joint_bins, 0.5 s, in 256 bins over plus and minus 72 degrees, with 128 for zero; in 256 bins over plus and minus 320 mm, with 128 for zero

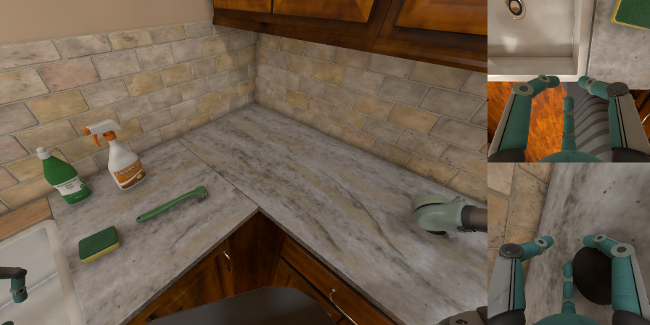R joints 27 89 -69 101 43 -84 -29, 315 -745 26, 17 -81 -57, -11 56 -82, 55, tips 0 -36 146, 31 17 147, -31 17 147. L joints 108 84 -109 135 -123 107 -14, 306 381 138, 0 0 -100, 86 -50 0, 35, tips 0 26 147, 22 -12 147, -22 -13 147. Torso joints 461. Base. Head -14 41. Camera 105 -21 589, 73 -19 -66, -25 -97 0

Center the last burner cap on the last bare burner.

124 132 125 151 129 110 146 104 128 128 128 128 129 128 128 128 128 128 128 128 128 128 128 128 64 128 128 128 128 128 128 128 128 128 128 128 128 128 128 128
